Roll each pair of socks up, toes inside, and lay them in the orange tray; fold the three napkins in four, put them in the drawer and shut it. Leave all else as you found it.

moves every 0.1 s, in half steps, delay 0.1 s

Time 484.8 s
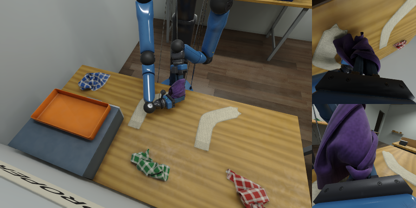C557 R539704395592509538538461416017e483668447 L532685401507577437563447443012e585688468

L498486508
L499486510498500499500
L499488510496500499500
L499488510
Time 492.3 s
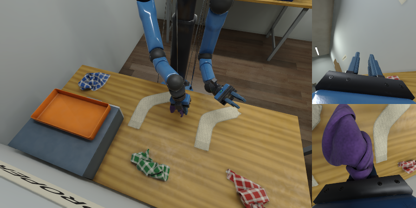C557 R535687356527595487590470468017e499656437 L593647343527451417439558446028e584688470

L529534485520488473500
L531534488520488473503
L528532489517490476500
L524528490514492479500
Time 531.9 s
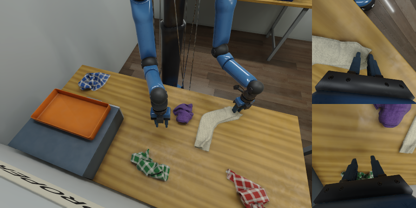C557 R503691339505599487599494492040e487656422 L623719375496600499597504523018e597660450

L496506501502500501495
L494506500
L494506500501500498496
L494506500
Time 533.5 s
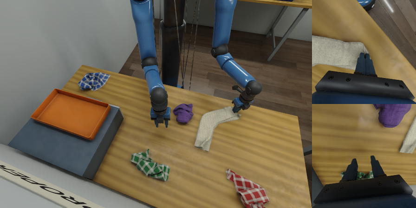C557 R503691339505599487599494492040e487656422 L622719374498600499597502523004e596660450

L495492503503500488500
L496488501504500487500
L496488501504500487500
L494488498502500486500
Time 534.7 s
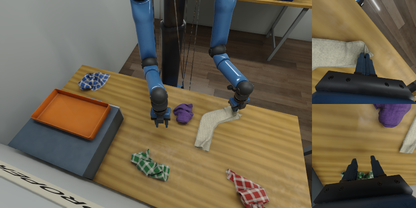C557 R503691339505599487599494492040e487656422 L620714374517598504596483522004e593660450

L501500498499500502500
L502502494499500504500
L503502490498500508500
L504502487499500510500
L504502485499500512500
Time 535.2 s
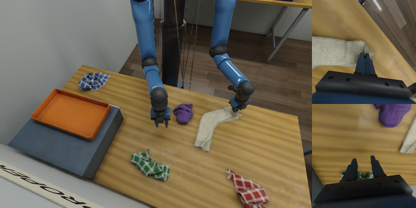C557 R503691339505599487599494492040e487656422 L620715373514599503596486522004e594660449

L507502483496500513500
L506504485496500513500
L504504485497498512500
L503506488498498508500
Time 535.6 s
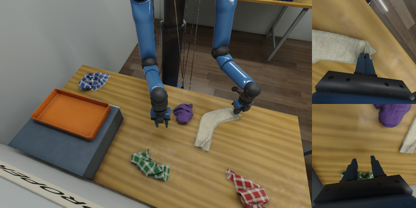C557 R503691339505599487599494492040e487656422 L621716369504600501597496522004e596659445

L502508494498500506500
L501508498
L501506498500500500510
hold
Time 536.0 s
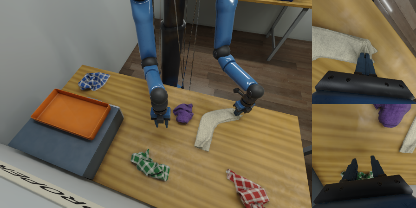C557 R503691339505599487599494492040e487656422 L622717368500600500597500523004e597658444

hold
hold
hold
hold
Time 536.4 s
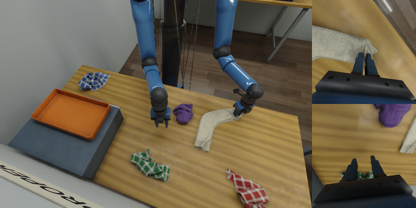C557 R503691339505599487599494492040e487656422 L622718367500600500597500523014e597658443

L499500502500500500505
L501498502
L504498501500500500507
L504498501
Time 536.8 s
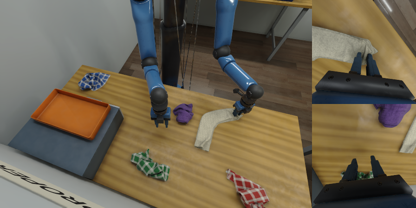C557 R503691339505599487599494492040e487656422 L622718368500600500597500523019e597658444

L501496502499500502508
L498494506
L496492507499500504507
L494492507499500504500
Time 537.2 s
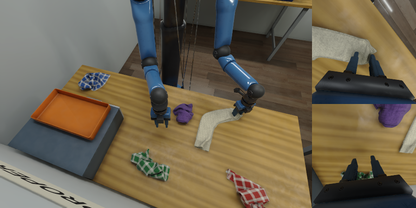C557 R503691339505599487599494492040e487656422 L622717368499600500597501523034e597658444

L493494509499500504503
L494494507499500504500
L497496503
L499498502
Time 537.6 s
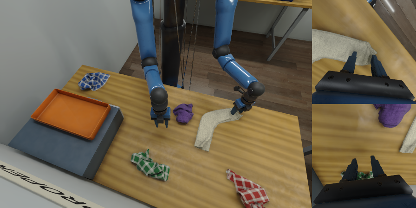C557 R503691339505599487599494492040e487656422 L621715370496600499597504523044e597659446

hold
hold
L500500500
L500508500
L500516500
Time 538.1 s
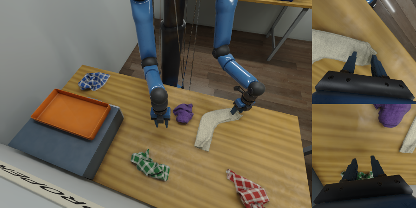C557 R503691339505599487599494492040e487656422 L621715370496600499597504523044e597659446

L500520500
L500514500
hold
hold
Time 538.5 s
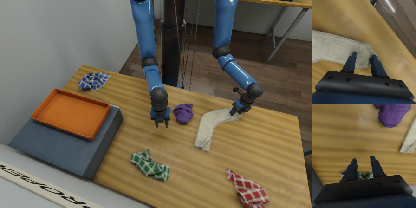C557 R503691339505599487599494492040e487656422 L621719370496600499597504523044e597659446

hold
L500502500
L500504500
L500504500500500500493
L498506499
L494506498500500500490
L492504500500500500494
L492506500499500502490
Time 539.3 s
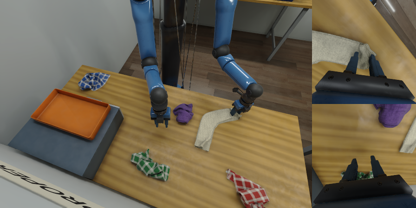C557 R503691339505599487599494492040e487656422 L620719370496600499597504523034e597659446

L492506500
L492506498500500500496
L492506498
L492506500500500500493
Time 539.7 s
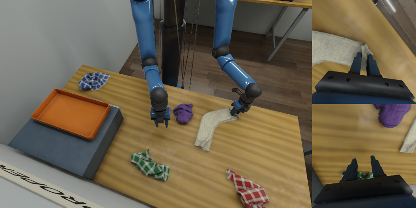C557 R503691339505599487599494492040e487656422 L619719369496600499597505523020e597659446

L492506500
L492506500502500501496
L492506500
L494506500500500500495
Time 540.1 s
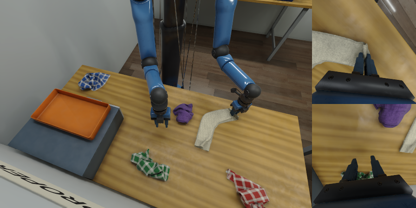C557 R503691339505599487599494492040e487656422 L617719369496600499597504523010e596659446

L494506498500500500495
hold
hold
hold
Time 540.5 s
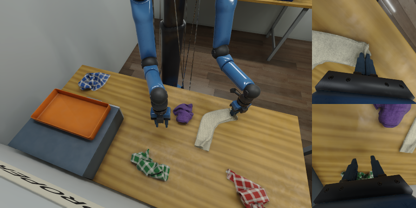C557 R503691339505599487599494492040e487656422 L617719369496600499597504523006e596659446

hold
L498502499501500498500
L498500501502502494500
L495496503503502488500
L495490503503500482500
L493484502505500476500
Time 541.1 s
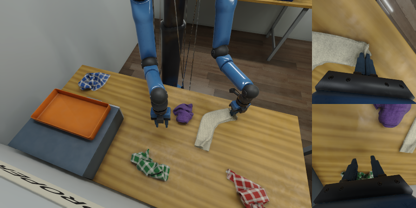C557 R503691339505599487599494492040e487656422 L616718369500600500597500522006e595659446

L492480500506500473500
L492484500506500473500
L492488500507500475500
L490490499507500475500
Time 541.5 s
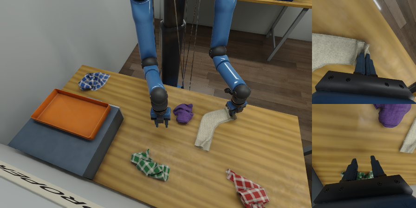C557 R503691339505599487599494492040e487656422 L615715369519598504596480522006e592659446

L488490497506500473500
L488492497506500473500
L486494498506500473500
L486496498506500473500
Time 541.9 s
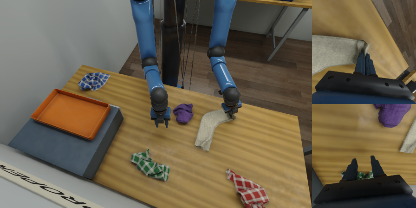C557 R503691339505599487599494492040e487656422 L612713369538592509590461521005e588658443

L487498496506500473500
L487502496507500475500
L486506498507500475490
L484506498505500474500
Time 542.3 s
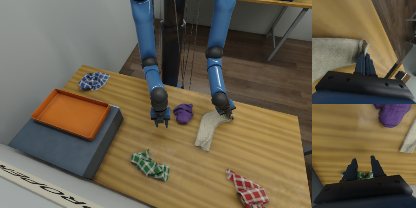C557 R503691339505599487599494492040e487656422 L609713368556582513580442518005e585657439

L484508498505502474500
L487508496506500479500
L490510499505500483500
L492508500501500488500
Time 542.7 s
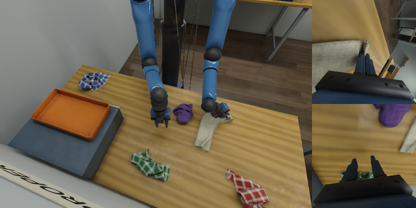C557 R503691339505599487599494492040e487656422 L606715367570569517567428515005e580654433

L496504499500500494500
L500502500501500498500
hold
hold
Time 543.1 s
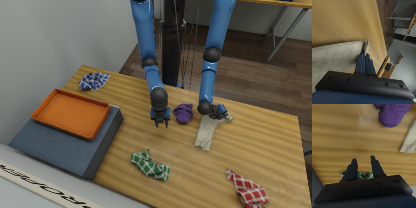C557 R503691339505599487599494492040e487656422 L605716367574564517563424514005e578652431

hold
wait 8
L500494500501500498510
L502490501
L502492501
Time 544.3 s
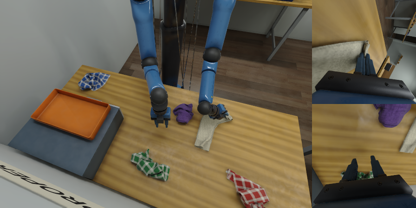C557 R503691339505599487599494492040e487656422 L605715367575564517563423514005e578652431

L502496501
L498496499
L494496498
L488496499
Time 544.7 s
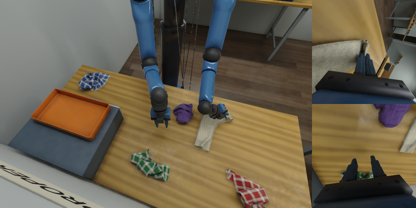C557 R503691339505599487599494492040e487656422 L605714367575564517563423514007e578652431

L482494497
L479494494
L479494494
L480492496499498504500
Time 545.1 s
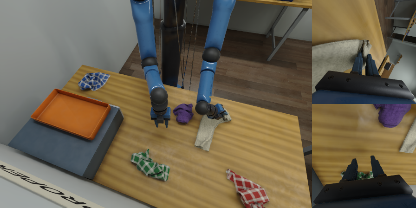C557 R503691339505599487599494492040e487656422 L601713366575564517562423514015e577652430

L484490498498498508508
L490486499496500515500
L496482501495502524514
L500480500494500529500
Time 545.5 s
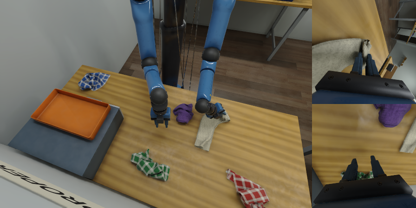C557 R503691339505599487599494492040e487656422 L598711365569571516569429516015e577652431

L502482501494500529518
L506488502494500529500
L508492502494500529503
L512494503494500529500
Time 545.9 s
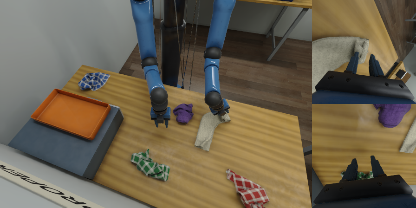C557 R503691339505599487599494492040e487656422 L599707365551585512583448519036e581655437

L514496502494500529503
L513496504493500531500
L513494504491500531500
L513496504494498529500
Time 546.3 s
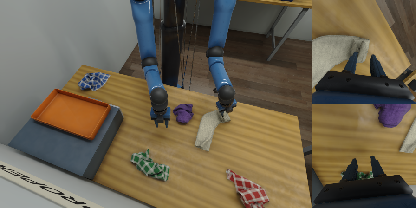C557 R503691339505599487599494492040e487656422 L601706366530595507593469521039e586657441

L512496501494498529505
L512494503494500527500
L512494503495500526500
L508496502494500519500
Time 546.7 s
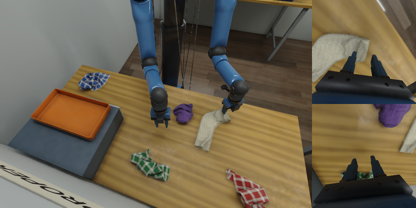C557 R503691339505599487599494492040e487656422 L604705367509600502597491523044e591658444

L506498502496500513500
hold
hold
hold
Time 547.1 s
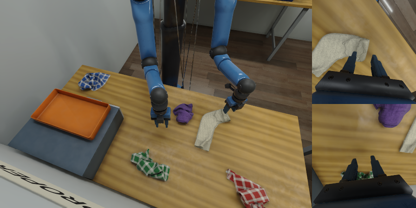C557 R503691339505599487599494492040e487656422 L605705367500600500597500523044e593659445

L500502500499500502500
L500508500499500504500
L499516502498500506500
L499524502498500508500
L501530502499500512500
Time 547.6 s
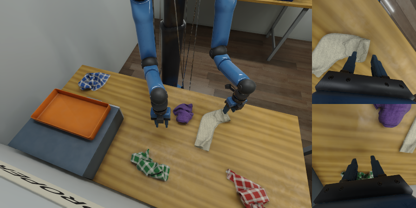C557 R503691339505599487599494492040e487656422 L605707367497600499597503523044e593659445

L501532502498500514500
L499530502497500512500
L499526502497500510500
L499518502498500508500
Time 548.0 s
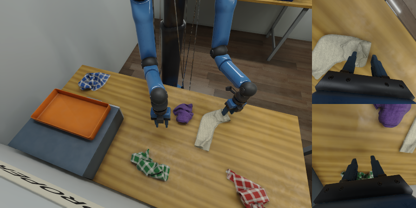C557 R503691339505599487599494492040e487656422 L605714367488599498597512523044e594659446

L500510500
L502504501
hold
hold
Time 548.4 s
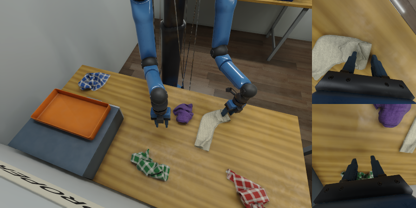C557 R503691339505599487599494492040e487656422 L605716367485599497596515522044e595659447

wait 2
L500504500
L500508500
L500506500
L500506500
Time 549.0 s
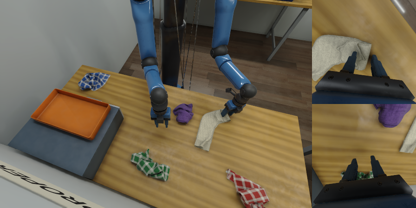C557 R503691339505599487599494492040e487656422 L605717367485599497596515522044e595659447

L499506502
L499506502
hold
L500504500500500500495
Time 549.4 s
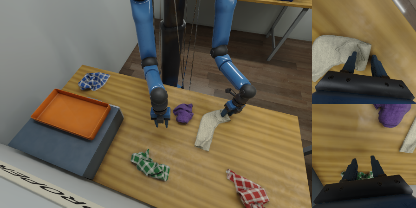C557 R503691339505599487599494492040e487656422 L605718367485599496596515522044e595659447

L498504499
L496502501500500500494
L494502500
L494504500500500500494
L494504500
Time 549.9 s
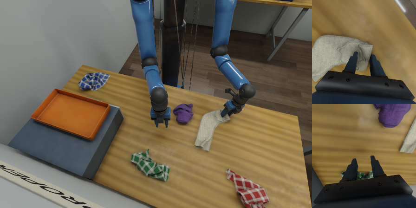C557 R503691339505599487599494492040e487656422 L604718367485599496596516522033e594659447

L496504501502500499494
L494504500
L494506500500500500494
L494506500
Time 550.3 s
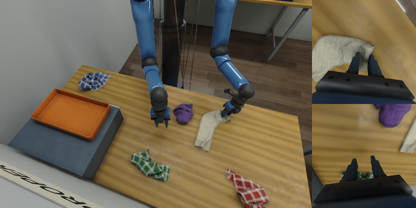C557 R503691339505599487599494492040e487656422 L603718367485599496596516522022e594659447

L494506500501500498494
L494506500
L496506501502500501494
L496506501
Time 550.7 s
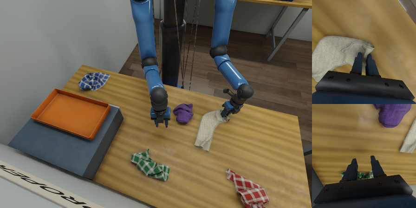C557 R503691339505599487599494492040e487656422 L602718367485599496596516522012e594659447

L498506499502500501496
hold
L499506502501500498497
hold
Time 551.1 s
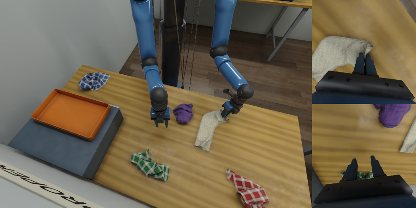C557 R503691339505599487599494492040e487656422 L602718366484599496596516522007e594659446

hold
L501504502
hold
L501506502502500501497
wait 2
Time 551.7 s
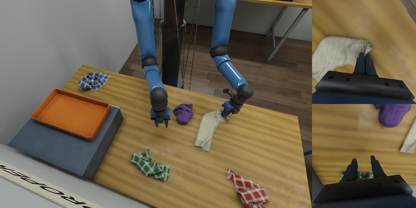C557 R503691339505599487599494492040e487656422 L602718366485599496596516522007e594659447

L499504502501500496500
L499504502502500492500
L498502501503500488500
L498498501505500483500
